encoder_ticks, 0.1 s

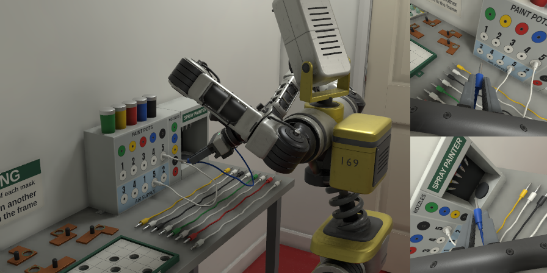R joints 112 45 -127 141 25 -89 -23, 449 -196 184, 86 -17 -48, -45 -70 -56, 14. L joints 121 6 -117 129 66 -96 -37, 404 75 197, 76 31 -57, 38 -93 0, 13. Torso joints 382. Base. Camera -439 1338 756, 51 -80 -31, -84 -54 0
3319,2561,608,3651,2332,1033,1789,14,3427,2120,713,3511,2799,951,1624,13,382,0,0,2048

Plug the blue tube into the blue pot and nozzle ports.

3298,2621,633,3641,2243,1151,1761,0,3438,2123,725,3471,2765,1005,1542,0,384,0,0,2048
